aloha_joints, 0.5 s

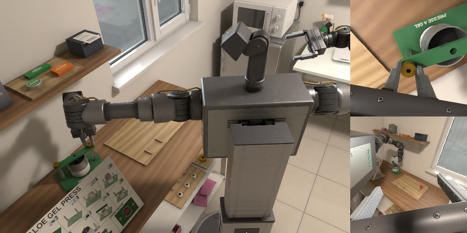R joints 49 66 -7 126 -47 49 -107, 374 -235 556, -4 99 -15, 92 10 38, 110. L joints 68 100 -91 81 -68 7 82, 224 753 147, 0 0 -100, -16 99 0, 28. Torso joints 846. Base. Camera -723 218 1156, 74 6 -66, 2 -100 -7
[1.185, 1.752, -1.588, 1.417, -1.188, 0.124, 1.423, 0.26, 0.851, 1.153, -0.118, 2.197, -0.822, 0.861, -1.862, 1.00, 0.846, 0.000, 0.000, 0.000]

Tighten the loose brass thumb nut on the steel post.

[1.123, 1.751, -1.557, 1.420, -1.158, 0.139, 0.227, 0.19, 0.841, 1.155, -0.116, 2.199, -0.819, 0.860, -1.868, 1.00, 0.848, 0.000, 0.000, 0.000]
